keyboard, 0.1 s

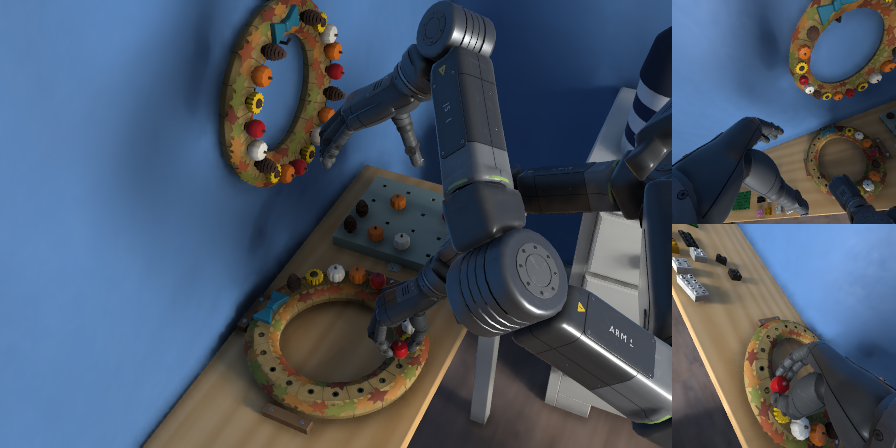R 55 1045 867, 0 100 0, -100 0 -3, 22, tips 16 28 124, 23 65 125, 5 64 125, -10 42 56, -22 42 51. L 20 657 885, 0 100 0, 97 0 -23, 96, tips 15 12 123, 21 -106 124, 4 -106 125, -13 -107 122, -28 -104 102. Base. Camera 1139, -3 66 75, 100 5 0

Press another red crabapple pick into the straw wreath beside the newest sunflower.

R> f2 x15
